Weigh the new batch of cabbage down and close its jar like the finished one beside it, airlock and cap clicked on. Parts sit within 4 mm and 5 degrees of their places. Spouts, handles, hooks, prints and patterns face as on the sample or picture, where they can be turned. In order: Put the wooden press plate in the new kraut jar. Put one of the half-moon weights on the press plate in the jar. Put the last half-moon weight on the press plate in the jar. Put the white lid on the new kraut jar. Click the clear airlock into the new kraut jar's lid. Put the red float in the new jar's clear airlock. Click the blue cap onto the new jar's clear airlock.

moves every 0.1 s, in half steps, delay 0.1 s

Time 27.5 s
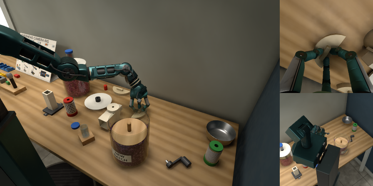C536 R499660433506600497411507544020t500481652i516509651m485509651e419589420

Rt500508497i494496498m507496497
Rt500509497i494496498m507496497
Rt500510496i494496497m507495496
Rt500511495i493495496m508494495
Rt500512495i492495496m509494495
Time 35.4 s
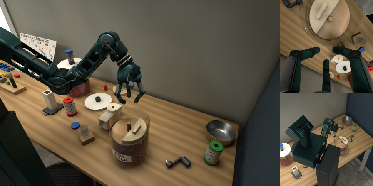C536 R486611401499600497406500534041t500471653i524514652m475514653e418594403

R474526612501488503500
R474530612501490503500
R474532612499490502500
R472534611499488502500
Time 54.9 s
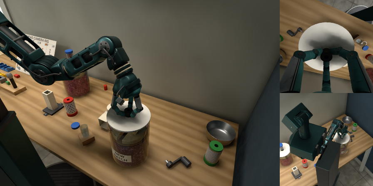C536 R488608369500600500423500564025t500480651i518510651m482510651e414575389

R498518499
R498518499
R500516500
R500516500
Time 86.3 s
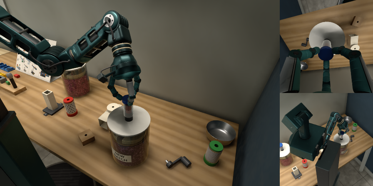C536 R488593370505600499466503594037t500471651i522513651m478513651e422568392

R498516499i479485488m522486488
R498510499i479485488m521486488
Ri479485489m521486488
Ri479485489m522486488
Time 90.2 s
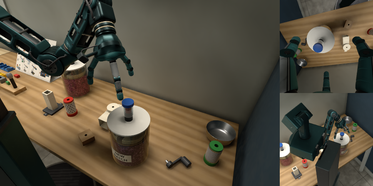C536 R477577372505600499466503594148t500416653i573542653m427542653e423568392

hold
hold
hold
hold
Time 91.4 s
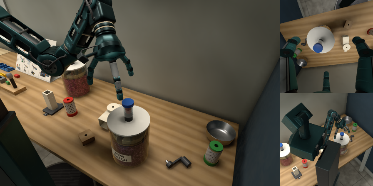C536 R477577372505600499466503594148t500416652i573542653m427542653e422568392

done
